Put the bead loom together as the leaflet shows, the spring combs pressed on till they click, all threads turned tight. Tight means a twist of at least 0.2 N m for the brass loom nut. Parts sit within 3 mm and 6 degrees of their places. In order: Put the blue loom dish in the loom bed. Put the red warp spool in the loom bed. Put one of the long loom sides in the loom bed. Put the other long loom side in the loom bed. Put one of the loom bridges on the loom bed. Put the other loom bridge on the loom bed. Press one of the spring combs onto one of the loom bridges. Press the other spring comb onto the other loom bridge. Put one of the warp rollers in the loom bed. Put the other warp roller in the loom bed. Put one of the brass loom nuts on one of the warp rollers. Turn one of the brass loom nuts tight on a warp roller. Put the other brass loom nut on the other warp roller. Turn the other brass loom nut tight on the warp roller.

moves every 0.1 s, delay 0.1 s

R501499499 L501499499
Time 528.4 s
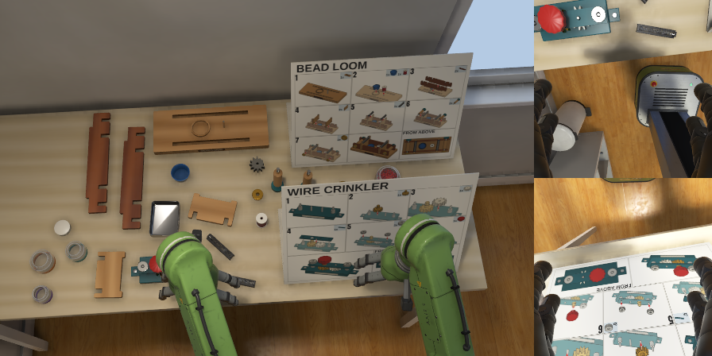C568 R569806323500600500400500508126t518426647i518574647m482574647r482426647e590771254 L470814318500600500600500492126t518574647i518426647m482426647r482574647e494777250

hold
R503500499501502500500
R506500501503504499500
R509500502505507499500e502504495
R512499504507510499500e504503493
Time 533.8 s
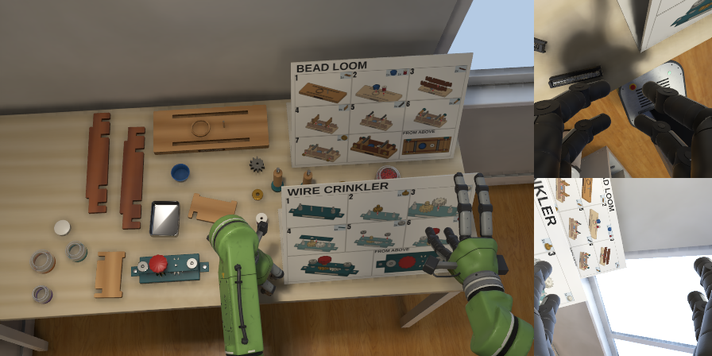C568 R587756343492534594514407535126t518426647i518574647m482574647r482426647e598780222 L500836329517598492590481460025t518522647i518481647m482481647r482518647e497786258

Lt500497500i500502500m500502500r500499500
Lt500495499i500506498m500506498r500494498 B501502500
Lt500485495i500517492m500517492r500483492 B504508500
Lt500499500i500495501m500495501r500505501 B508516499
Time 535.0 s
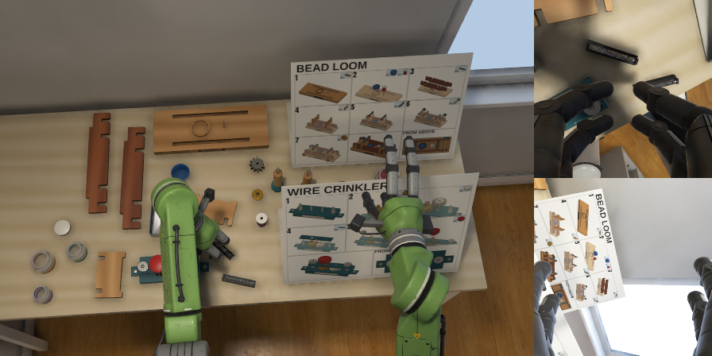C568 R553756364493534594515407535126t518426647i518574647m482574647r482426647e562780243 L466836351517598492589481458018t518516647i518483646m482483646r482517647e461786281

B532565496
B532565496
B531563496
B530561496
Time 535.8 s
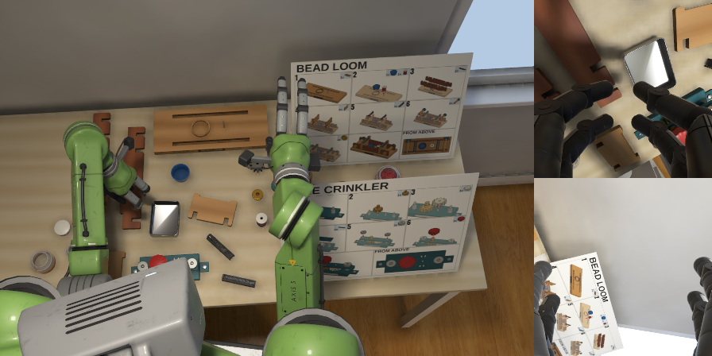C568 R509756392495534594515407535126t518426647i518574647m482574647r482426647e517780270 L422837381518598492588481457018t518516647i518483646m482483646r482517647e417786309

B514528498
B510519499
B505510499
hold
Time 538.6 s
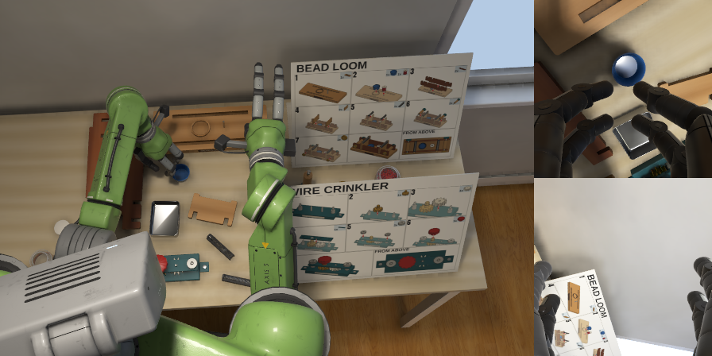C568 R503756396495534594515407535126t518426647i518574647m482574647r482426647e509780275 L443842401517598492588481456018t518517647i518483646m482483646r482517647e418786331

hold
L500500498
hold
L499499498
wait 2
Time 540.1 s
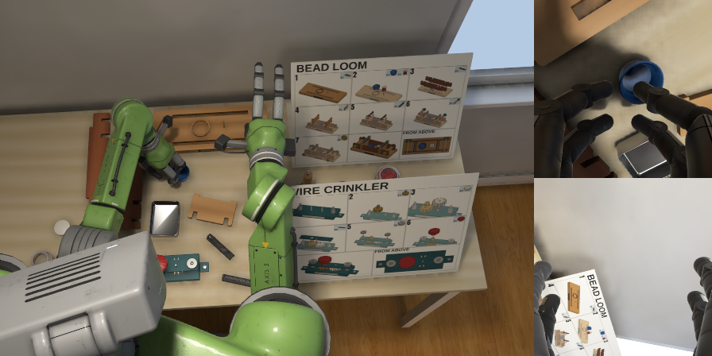C568 R503756397495534594515407535126t518426647i518574647m482574647r482426647e509780275 L442858402517598491588481456018t518517647i518483646m482483646r482517647e418791332

L500505499
hold
hold
Lt500497500i500502501m500502501r500497500
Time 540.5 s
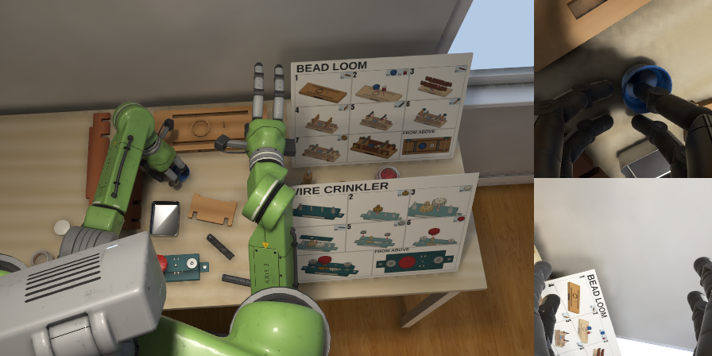C568 R503756396495534594515407535126t518426647i518574647m482574647r482426647e509780275 L443860401517598491588481456018t518516647i518483646m482483646r482517647e418791331

Lt500495500i500504501m500504501r500494500
Lt500495500i500505500m500505500
Lt500495500i500506500m500506500r500494500
Lt500495500i500506500m500506500r500494500
Lt500495500i500506500m500506500r500494500
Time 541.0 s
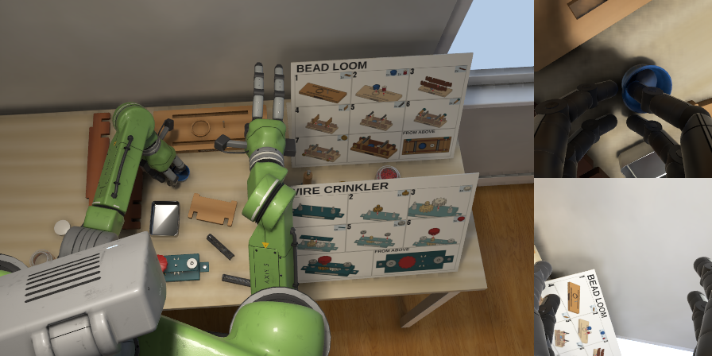C568 R503756396495534594515407535126t518426647i518574647m482574647r482426647e509780275 L443860401517598491588481456005t518510647i518489647m482489647r482510647e418791331

Lt500495500i500506500m500506500r500495500
Lt500497498i500506497m500505497r500495497
Lt500492495i500513493m500512493r500488493
Lt500488493i500519489m500518490r500482490
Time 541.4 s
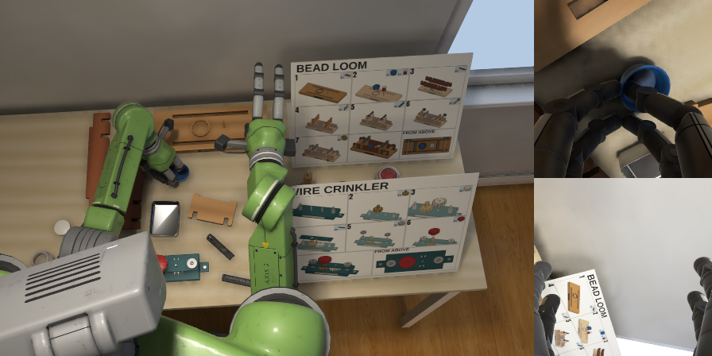C568 R503756396495534594515407535126t518426647i518574647m482574647r482426647e509780275 L443860401517598491588481456000t518507647i518492647m482493646r482506647e418791331

Lt500487493i500519490m500518490r500482490
L500498499m500518491
L500489499
L500479500t500488494
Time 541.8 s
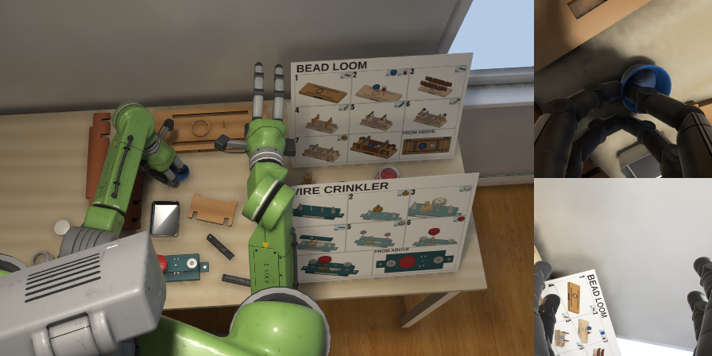C568 R503756397495534594515407535126t518426647i518574647m482574647r482426647e509780275 L443860401517598491588481456000t518506646i518493646m482494646r482505646e418791331

L503471506500496500500
L507470514500491500500
L514475528500485500500
L519484538500479500500e511483534
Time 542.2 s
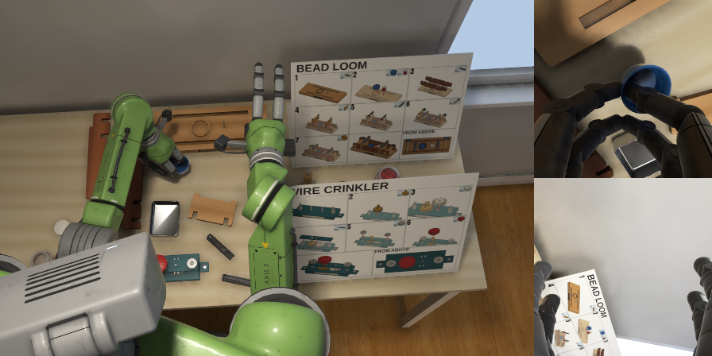C568 R503756396496534594515407535126t518426647i518574647m482574647r482426647e509780275 L444849405518598493591481463000t518506646i518493646m482494646r482505646e419785336

Re500500501 L522488545500476500500e513481538
L521491544500476500500
L518497537501479500500
L513509526501484500500
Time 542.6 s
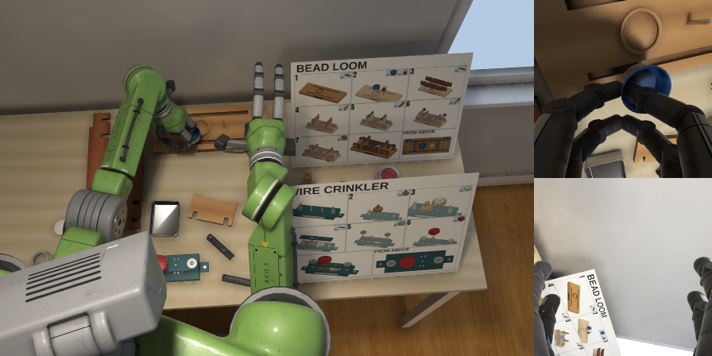C568 R503756397496534594515407535126t518426647i518574647m482574647r482426647e509780275 L453845424519598497598481494000t518506646i518493646m482494646r482505646e424777351

L508516514502491500500
L503518505502496500500
L500513500
hold
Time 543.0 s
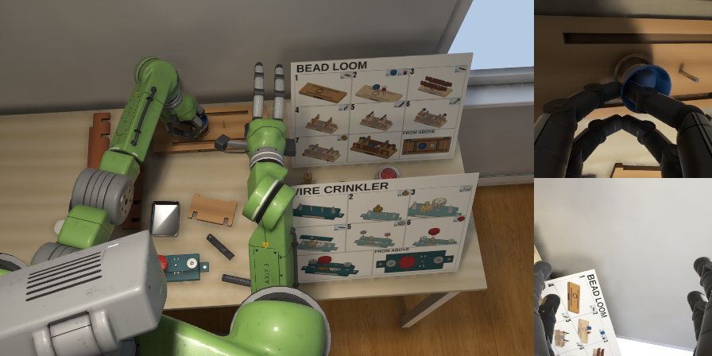C568 R503756396496534594515407535126t518426647i518574647m482574647r482426647e509780275 L456851429519598500598481506000t518506646i518493646m482494646r482505646e426776355

L500500499
hold
hold
L500501499500500499500
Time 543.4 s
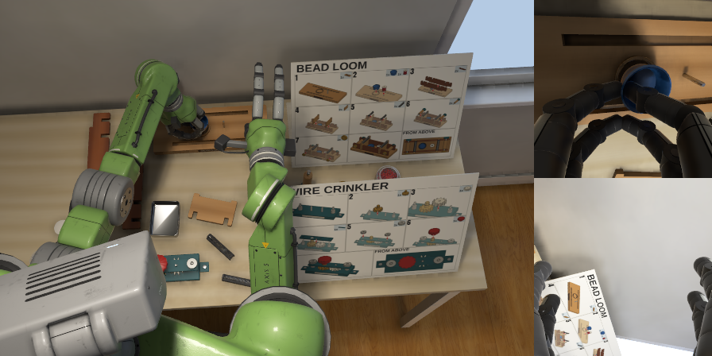C568 R503756396495534594515407535126t518426647i518574647m482574647r482426647e509780275 L456852429519598501598481506000t518506646i518493646m482494646r482505646e426776355

L500504499499500498500
L500505499499500498500
L500505499499500498500
L500504499
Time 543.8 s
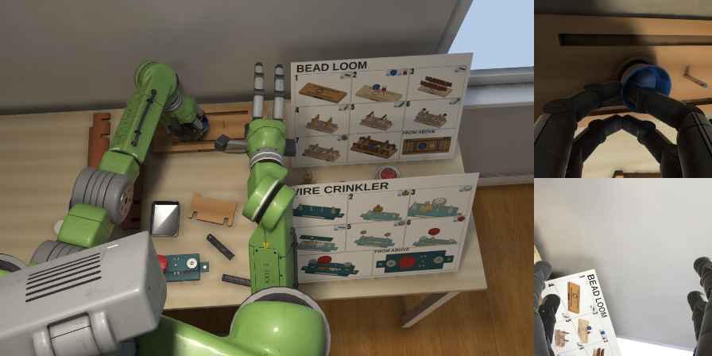C568 R503756397495534594515407535126t518426647i518574647m482574647r482426647e509780275 L456853429521598500598479506000t518506646i518493646m482494646r482505646e426776356

L499505498
L499505498
L500504499
L500503499
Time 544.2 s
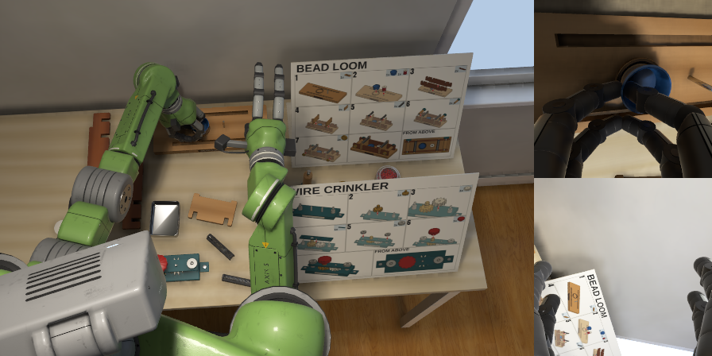C568 R503756396495534594515407535126t518426647i518574647m482574647r482426647e509780275 L456856429522598499597478506000t518506646i518493646m482494646r482505646e426776356

hold
hold
hold
L500499499500500500500
hold
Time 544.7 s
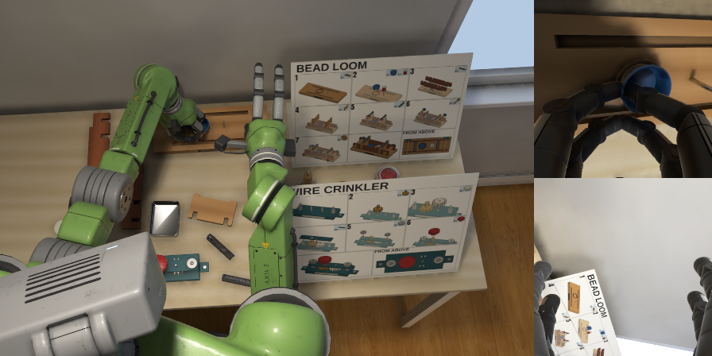C568 R503756396495534594515407535126t518426647i518574647m482574647r482426647e509780275 L456856429522598500597478506000t518507646i518494646m482494646r482505646e426776356

hold
hold
hold
hold
hold
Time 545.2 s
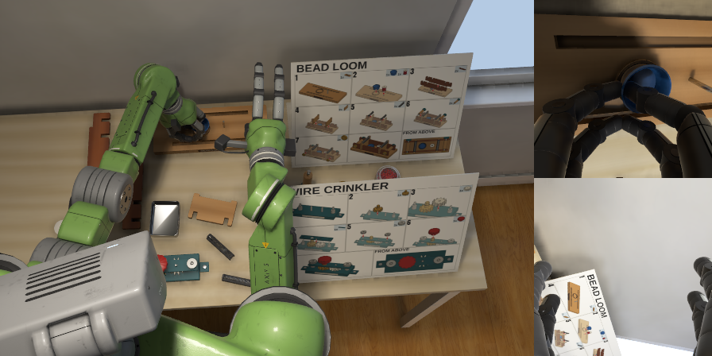C568 R503756396495534594515407535126t518426647i518574647m482574647r482426647e509780275 L456856430522598500597478506000t518507646i518493646m482494645r482505646e426776356

Lm500517491r500484491
Lt500491496i500512494m500511494r500489494
Lt500497499i500504499m500502499r500498499
Lt500501500i500499500m500497500r500503500
Lt500501500i500499500m500496500r500504500
Lt500502500i500498500m500496500
Lt500502500i500498500r500503500
Lt500505499i500494500m500495500r500506500
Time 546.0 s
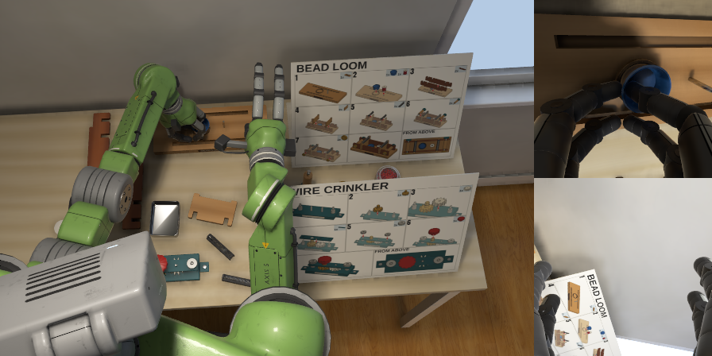C568 R503756396495534594515407535126t518426647i518574647m482574647r482426647e509780275 L456856430522598500597478506002t518509646i518492646m482490646r482509646e426776356

Lt500505500i500492501m500495501r500506501
Li500493501
Li500497501
hold
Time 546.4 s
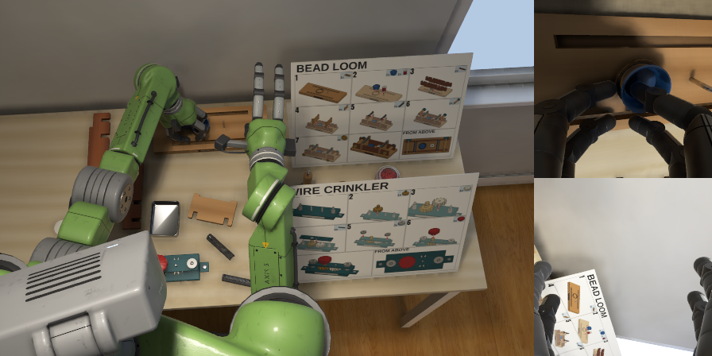C568 R503756397495534594515407535126t518426647i518574647m482574647r482426647e509780275 L456856429522598500597478506014t518514646i518484647m482485647r482515646e426776356

Li500501500
Lm500501500
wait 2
L500487499
L498476497t500503500i500497500m500497500r500503500
L492468490500500501500t500509500i500491500m500491500r500509500
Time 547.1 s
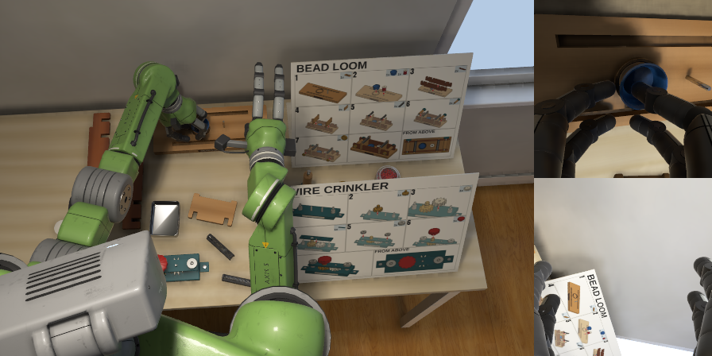C568 R503756397495534594515407535126t518426647i518574647m482574647r482426647e509780275 L456851429522598500597478506015t518515646i518485647m482485647r482516647e425775355

L482469481500500503500t500514500i500486500m500486500r500514500
L471476470500501505500t500516500i500483500m500483500r500517500
L462485461499501507500t500517500i500482500m500482500r500518500
L458491457499501507500t500515500i500485500m500484500r500515500
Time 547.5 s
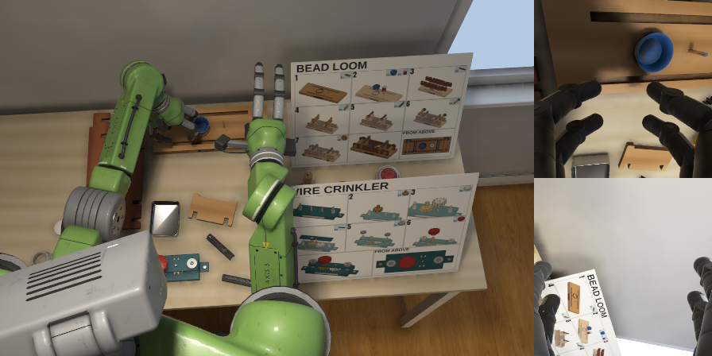C568 R503756396495534594515407535126t518426647i518574647m482574647r482426647e509780275 L446841419516599501599484505052t518534646i518466647m482467647r482534647e421779342

L457492457499501507500t500509500i500490500r500510500
L456493456499501508500e486512461
L458494457498501508500e488512462
L462500461498501507500e490510466
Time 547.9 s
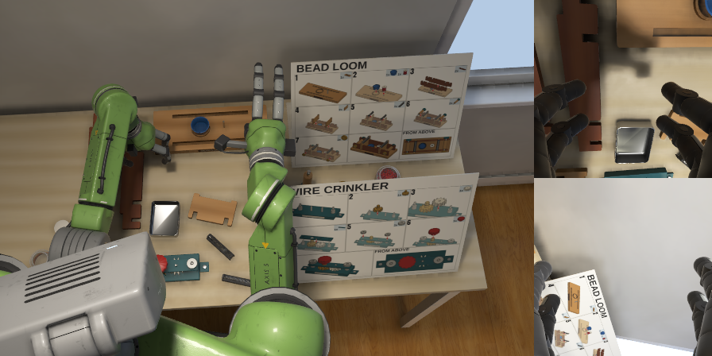C568 R503756396495534594515407535126t518426647i518574647m482574647r482426647e509780275 L428838401506600501600494504070t518543646i518457647m482457647r482543647e415785325

Re500502502 L468507468499501506500
L480517479499501504500
L491521490
L498515498
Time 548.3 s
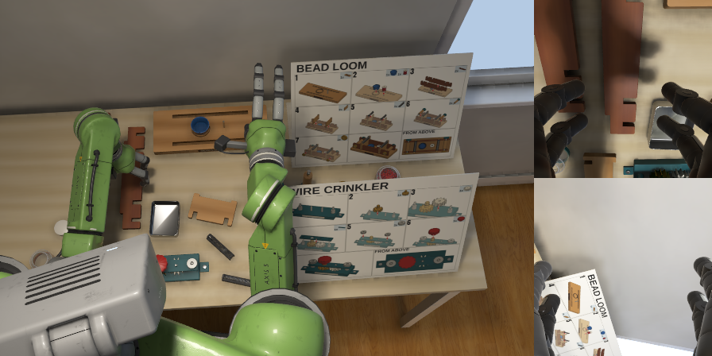C568 R503756396495534594515407535126t518426647i518574647m482574647r482426647e509780276 L419844392501600501600499503070t518543646i518457647m482457647r482543647e412789316

hold
hold
hold
hold
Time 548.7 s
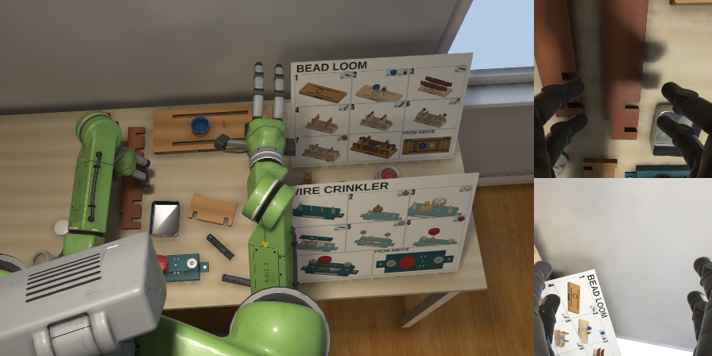C568 R503756397495534594515407535126t518426647i518574647m482574647r482426647e509780276 L419845393500600500600500503070t518543646i518457647m482457647r482543647e412790316

hold
R501499499500500499500
R504498501502501496500
R510497502504502490500
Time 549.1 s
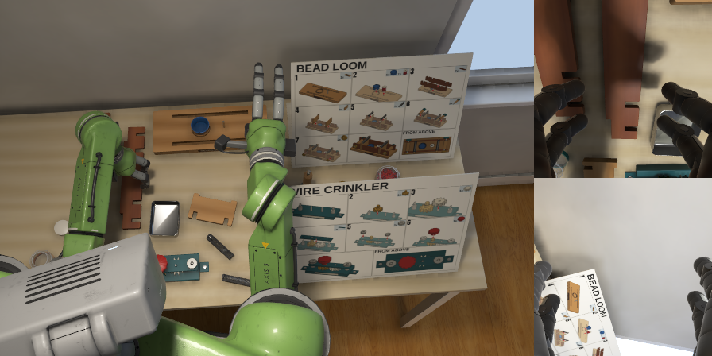C568 R503756397497534594513407534126t518426647i518574647m482574647r482426647e509781276 L419845393500600500600500503070t518543646i518457647m482457647r482543647e412790316

R517495503507503481500
R524491503509504472500
R529487503510506464500
R530482501511508455500
